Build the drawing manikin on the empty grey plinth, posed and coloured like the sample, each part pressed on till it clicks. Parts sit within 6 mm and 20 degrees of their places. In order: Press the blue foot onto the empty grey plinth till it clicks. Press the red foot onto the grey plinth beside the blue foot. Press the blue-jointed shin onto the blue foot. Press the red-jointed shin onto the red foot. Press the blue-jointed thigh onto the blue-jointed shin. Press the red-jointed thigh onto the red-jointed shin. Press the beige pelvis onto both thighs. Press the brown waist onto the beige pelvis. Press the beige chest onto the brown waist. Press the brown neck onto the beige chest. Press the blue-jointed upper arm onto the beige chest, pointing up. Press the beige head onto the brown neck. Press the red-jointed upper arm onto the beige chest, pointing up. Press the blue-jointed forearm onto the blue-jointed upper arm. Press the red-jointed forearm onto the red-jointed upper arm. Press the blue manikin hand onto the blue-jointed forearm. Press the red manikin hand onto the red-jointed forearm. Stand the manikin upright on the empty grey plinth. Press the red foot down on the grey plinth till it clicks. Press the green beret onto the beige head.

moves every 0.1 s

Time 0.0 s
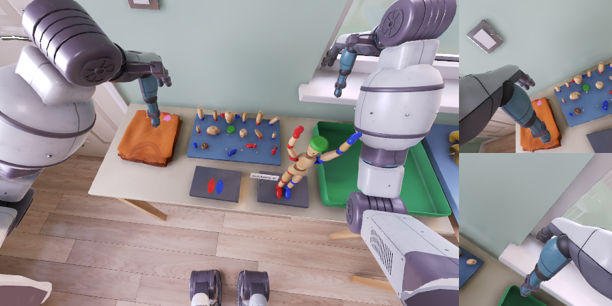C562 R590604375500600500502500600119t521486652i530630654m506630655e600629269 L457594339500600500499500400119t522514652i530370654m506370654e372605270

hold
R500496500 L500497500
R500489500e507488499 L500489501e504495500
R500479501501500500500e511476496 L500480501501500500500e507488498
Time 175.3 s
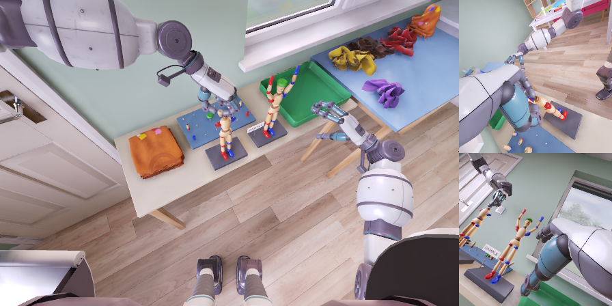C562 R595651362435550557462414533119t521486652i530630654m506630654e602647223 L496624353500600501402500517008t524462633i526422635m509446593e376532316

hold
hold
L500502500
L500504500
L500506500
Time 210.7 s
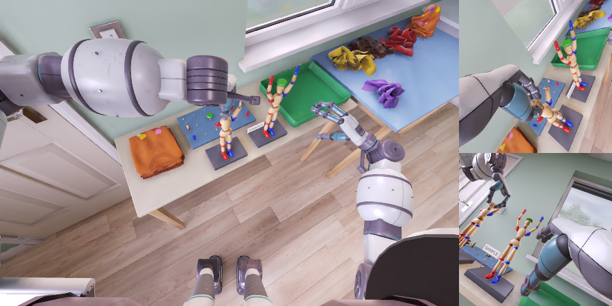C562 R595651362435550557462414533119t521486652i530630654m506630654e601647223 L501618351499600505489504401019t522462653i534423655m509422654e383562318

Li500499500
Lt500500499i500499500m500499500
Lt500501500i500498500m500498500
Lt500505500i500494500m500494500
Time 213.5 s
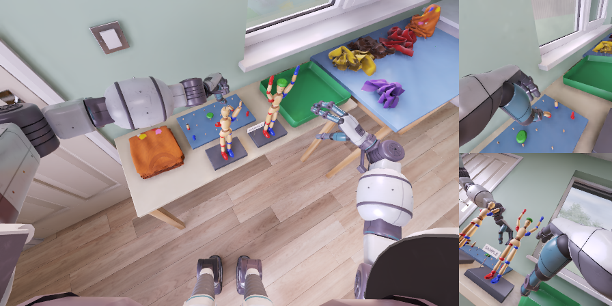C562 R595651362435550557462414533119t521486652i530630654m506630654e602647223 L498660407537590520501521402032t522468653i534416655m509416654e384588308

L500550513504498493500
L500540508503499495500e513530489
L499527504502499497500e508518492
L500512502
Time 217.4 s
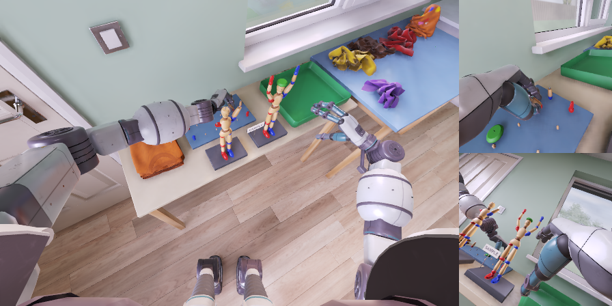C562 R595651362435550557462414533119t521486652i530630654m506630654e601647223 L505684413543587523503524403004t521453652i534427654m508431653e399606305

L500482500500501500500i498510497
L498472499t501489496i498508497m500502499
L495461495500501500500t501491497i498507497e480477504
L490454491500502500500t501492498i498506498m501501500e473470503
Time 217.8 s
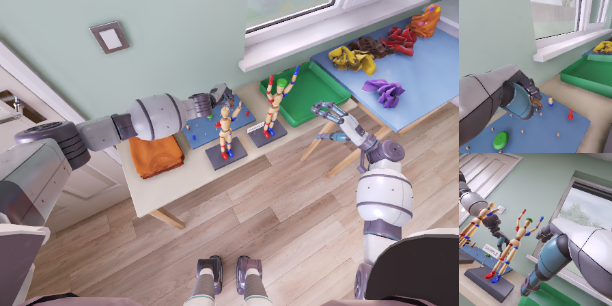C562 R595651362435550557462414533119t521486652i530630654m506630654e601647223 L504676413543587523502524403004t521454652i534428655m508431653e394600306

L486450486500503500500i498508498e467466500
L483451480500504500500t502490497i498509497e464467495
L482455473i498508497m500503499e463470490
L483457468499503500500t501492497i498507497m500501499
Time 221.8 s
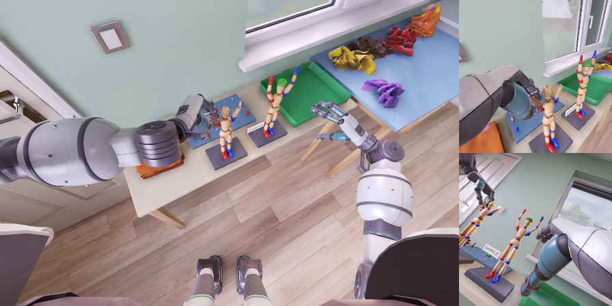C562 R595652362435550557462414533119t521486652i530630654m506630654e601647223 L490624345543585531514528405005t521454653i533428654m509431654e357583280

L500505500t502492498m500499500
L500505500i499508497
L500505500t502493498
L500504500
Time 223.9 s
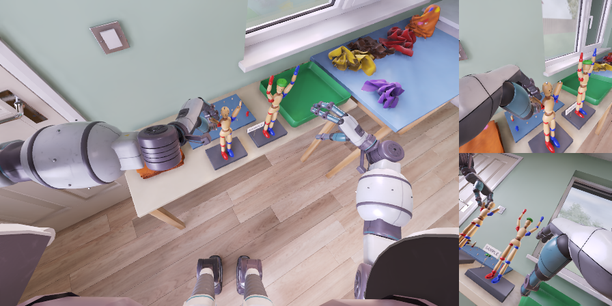C562 R595652362435550557462414533119t521486652i530630654m506630654e601647224 L490627345543584532514528405003t522452652i535427655m509431654e357584280

hold
hold
hold
hold
L500500500500500500500
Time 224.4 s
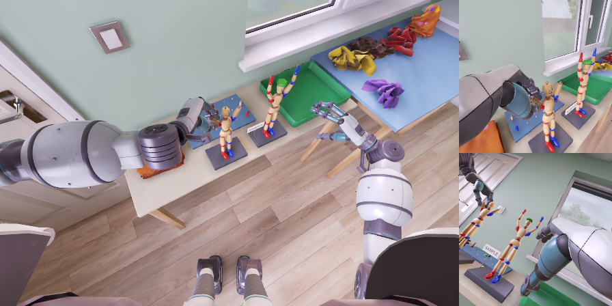C562 R595651363435550557462414533119t521486652i530630654m506630654e601647224 L490626345543585531514528405003t522452652i535427655m509431654e357584280

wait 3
Lt502486495i498509497m499506497
Lt500496499i499503499m500502499
Lt500501500i500499500m500499500
hold
Lt500501500m500499500
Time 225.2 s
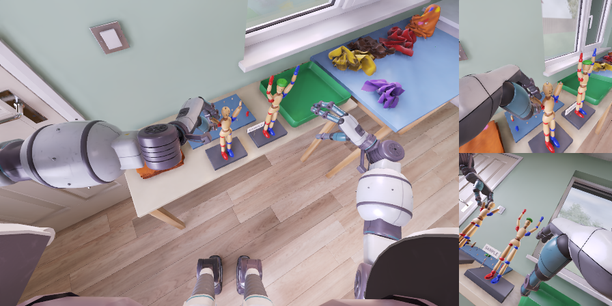C562 R595651363435550557462414533119t521486652i530630654m506630654e601647223 L490626345543584531514528405007t521455653i535425655m509429654e357584280

Li499500500m500499500
Lt500503500i500497500m500496500
Lt500507500i499495499m501492500
Lt500507500i499495499m501491500
Li499499500m500495501
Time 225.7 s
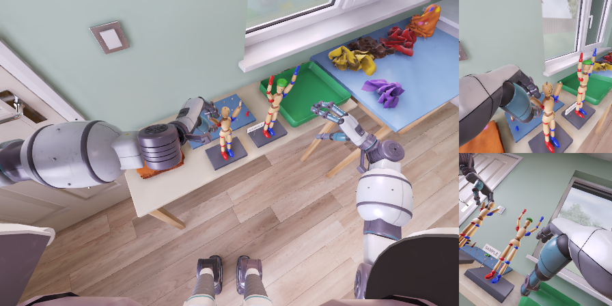C562 R595652362435550557462414533119t521486652i530630654m506630654e601647223 L490626345543584531514528405021t521461653i534420654m509421654e357584280

L500500500i500502501m500500501
L498498499i500502500
L495493497499500500500t500500501
L491485494
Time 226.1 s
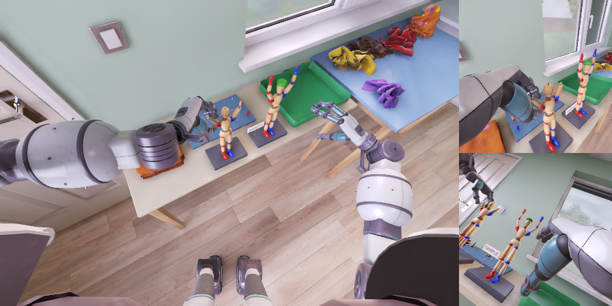C562 R595652362435550557462414533119t521486652i530630654m506630654e601647223 L489625344543585531514527405020t521462653i534422654m509422655e356583279

L490480493
L492484494
L495492497
L498498499
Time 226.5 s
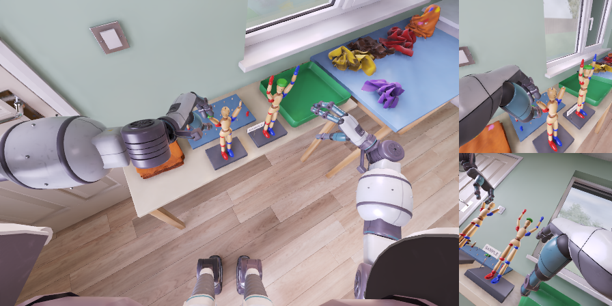C562 R595652363435550557462414533119t521486652i530630654m506630654e601647224 L486619342543585531514527405020t521462654i534422654m509422655e353579277

hold
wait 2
L500500500
Lt500507501i499491502m499505496
Lt500523503i497474504m498519480
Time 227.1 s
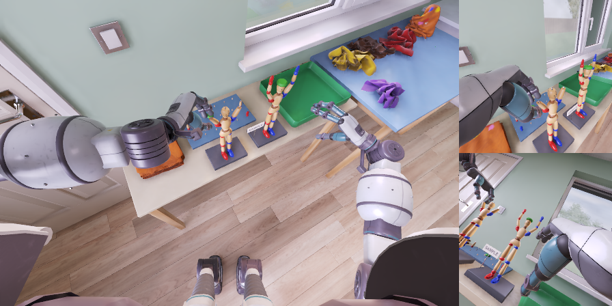C562 R595652363435550557462414533119t521486652i530630654m506630654e601647224 L486619342543585531514527405020t521462654i534421655m509422654e353579277

Lt500539501i492460501m498521460
Lt501541497i493462496m499513453
Lt501529495i493476494m501504463
Li494490496m501500482
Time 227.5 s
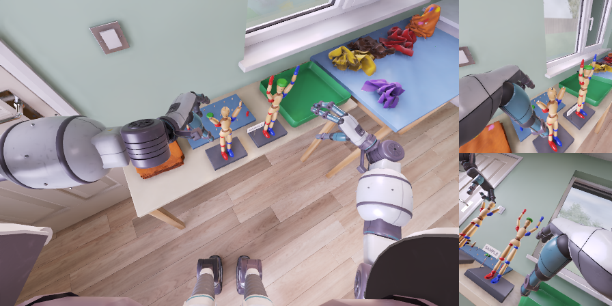C562 R595652362435550557462414533119t521486652i530630654m506630654e601647223 L486619342543585531514527405079t522508653i525374654m507445601e353579277

Li496497499m501501493
Lm501501497
hold
hold
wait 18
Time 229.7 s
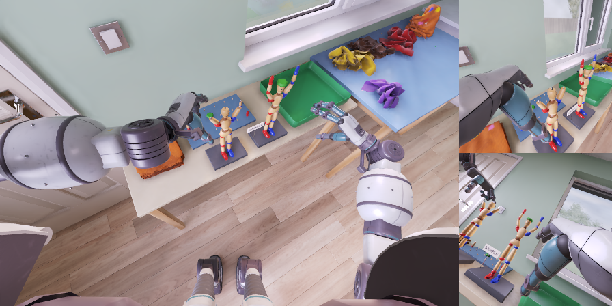C562 R595652362435550557462414533119t521486652i530630654m506630654e601647223 L486619342543585531514527405085t522514652i521371653m509446593e353579277

L505499503500501500500t500492502i500508502
L511498508500501501500t500488502i500511502
L522497516499502502500t500486501i500513501e519505528
L531497523498503503500t500488500i500511500e528506539
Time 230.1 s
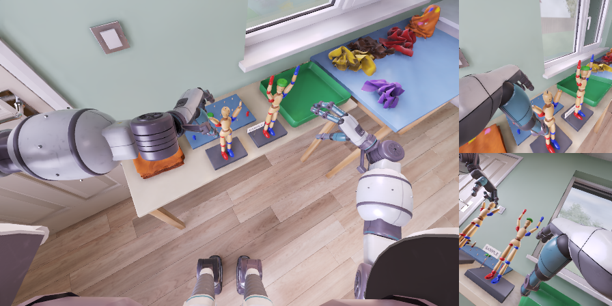C562 R595651363435550557462414533119t521486652i530630654m506630654e602647224 L492618347543586529512527404064t522500653i521385655m509446593e357581282

L540497529497503504500t499490500i500510500e537507546
L543500532497504505500t500490500i500510500e542507547
L545500534497505505500t500491497i500510494e544503546
L543504535497505505500t501490490i501510488e543501542
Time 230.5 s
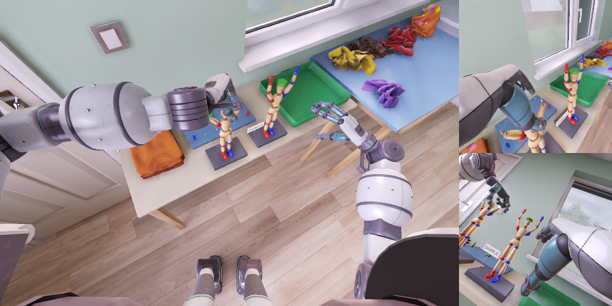C562 R595652362435550557462414533119t521486652i530630654m506630654e601647223 L509619359538590522504522403044t522487652i522400651m509446593e373583301

L541505537497505505500t502490484i503509484e542498538
L538510538497506506500t502492484i503508487e540496534
L532518540497507507500t501494490i502508493e536496528
L525525542497508507500t500493496i501509498e531495523
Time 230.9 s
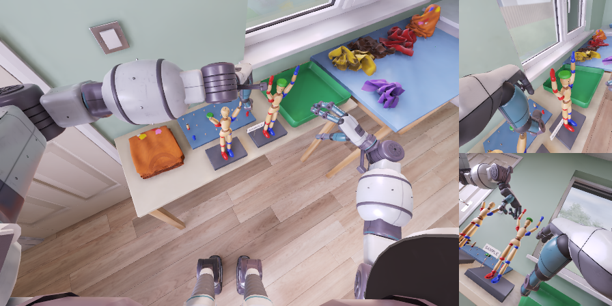C562 R595652362435550557462414533119t521486652i530630654m506630654e601647223 L524624375531594515494518402027t524476634i525411636m509446593e390582315

L514532541497508507500t500491498i501506499e523495517
L504537539497509507500t500491499i501505499e517496512
L496541537498509507500i500505500e512498508
L491541536498510507500t500499500i500504500
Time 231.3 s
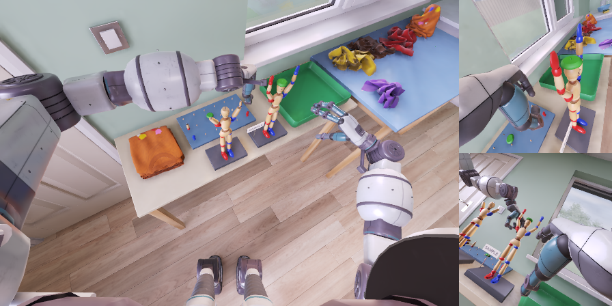C562 R595651362435550557462414533119t521486652i530630654m506630654e601647223 L525639390522597507480512403013t524466633i526419635m509446593e398579321

L489543535498510508500t500500501
L489542536499510508500t500499500i500501500
L491541538499510507500e519496510
L492540539499510507500t501497499i501504499m500500499e524495512
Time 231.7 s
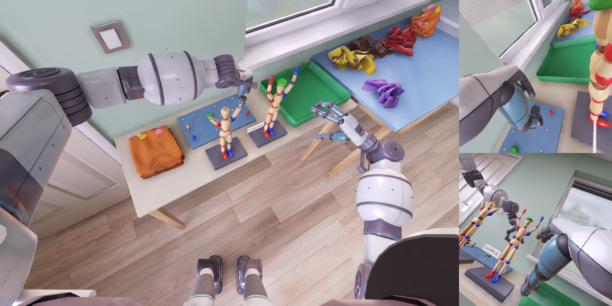C562 R595651362435550557462414533119t521486652i530630654m506630654e602647223 L522656405512599502464506407012t524465633i526420635m509446593e405578325

L493538540500510507500t500499500i500500501m499500500e529496513
L495540538500510507500t500498500i500501500
L496538535500509506500t500499500i500498500m500500501
L497534529501508505500i500499500
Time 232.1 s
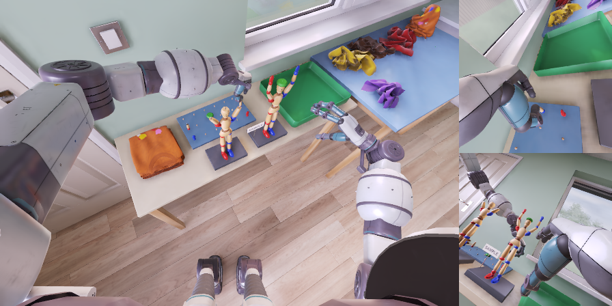C562 R595652363435550557462414533119t521486652i530630654m506630654e601647223 L520670418504600499453501412009t524463633i526421635m508446593e419578330

L497527518501505503500
L498519509
L498510503
L498504500501500500500
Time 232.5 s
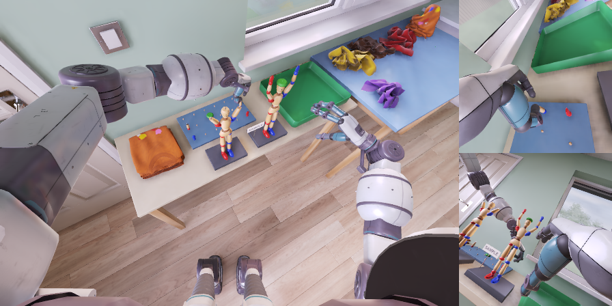C562 R595652363435550557462414533119t521486652i530630654m506630654e601647223 L520678423501600500449500414010t524463633i526420635m509446593e426581331

hold
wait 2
L500501500
hold
hold
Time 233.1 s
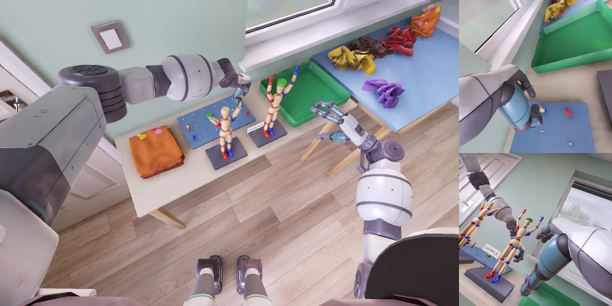C562 R595652363435550557462414533119t521486652i530630654m506630654e601647224 L519678423501600500449501414010t524463633i526420635m509446593e425581331

L499503499
L498507499
L498515498e504504500
L499520499
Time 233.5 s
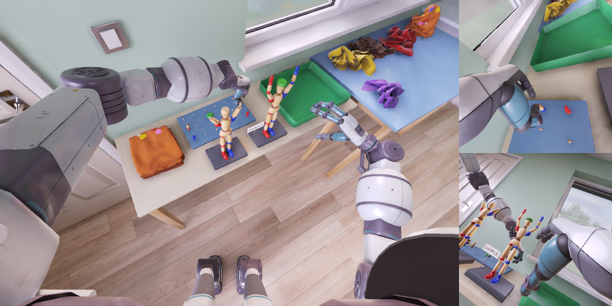C562 R595652363435550557462414533119t521486652i530630654m506630654e601647224 L519681423501600500449501414010t524463633i526420635m509446593e426582330

L500521499
L500519500
L501513500
L500510500
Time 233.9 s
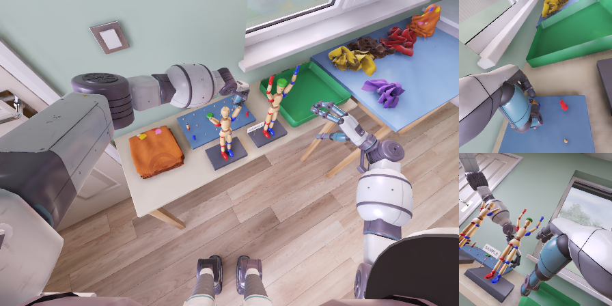C562 R595652362435550557462414533119t521486652i530630654m506630654e601647223 L519689422501600500449501414010t524463633i526420635m509446593e429586329

L499507500
L499504500
L500501501
hold
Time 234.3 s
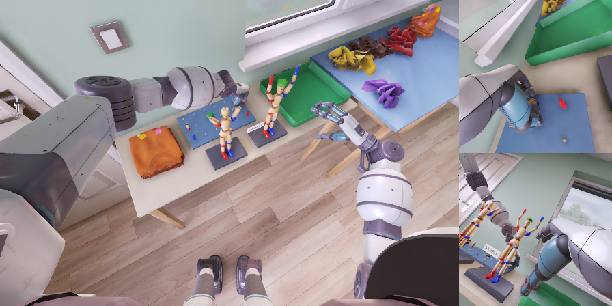C562 R595652362435550557462414533119t521486652i530630654m506630654e601647223 L519691422501600500449501414010t524463633i526420635m509446593e430587329

hold
hold
Lt500497500i500504500
Lt500496500i500505500
Lt500496500i501505500
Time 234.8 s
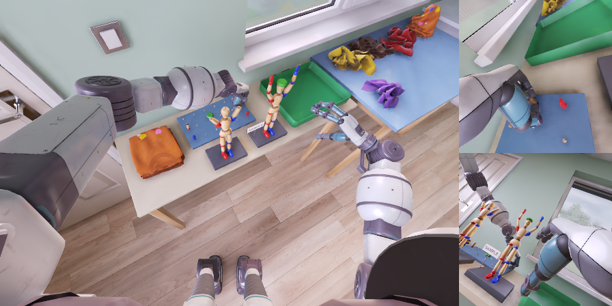C562 R595652362435550557462414533119t521486652i530630654m506630654e601647223 L519691423501600500449501414006t524461633i526424636m509446593e430587329

Lt500502500i501505500
Li501505500
L500501500i500505500
Li500505500
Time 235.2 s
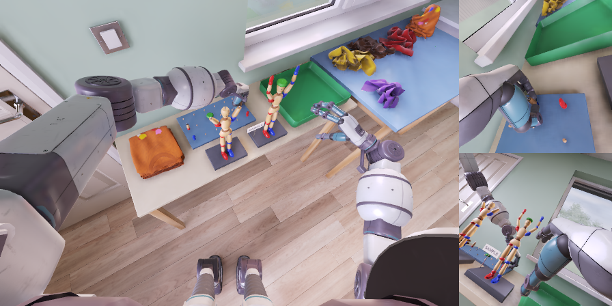C562 R595652363435550557462414533119t521486652i530630654m506630654e601647224 L519691423501600500449501414005t524462633i527429636m509446593e430587329

Lt500499500i500501500
Lt500495499i500502498m500500499
Lt501493498i501504497m500501496
Lt501493498i501505497
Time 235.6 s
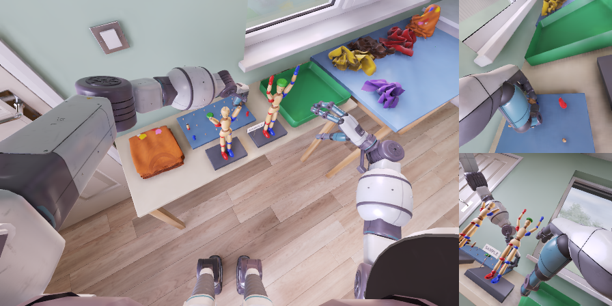C562 R595652362435550557462414533119t521486652i530630654m506630654e601647223 L519691423501600500449501414002t524461633i527431635m509446592e430587329

Lt501493498i501506497m500500496
Lm500500496
Li501507497m500500496
L500497500m500500496
